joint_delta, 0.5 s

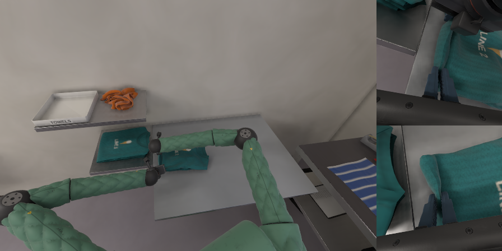R joints 102 4 -107 90 -114 75 88, 837 222 23, 58 -4 -81, 5 -100 9, 10. L joints 115 60 -125 137 37 -57 -73, 683 224 28, 73 -16 -67, 5 -96 28, 6. Torso joints 490. Base. Camera 33 123 966, 73 -9 -67, -10 -99 2

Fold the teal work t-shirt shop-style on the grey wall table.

R499501499500500502502494 L500498499499503499498498 B500500500
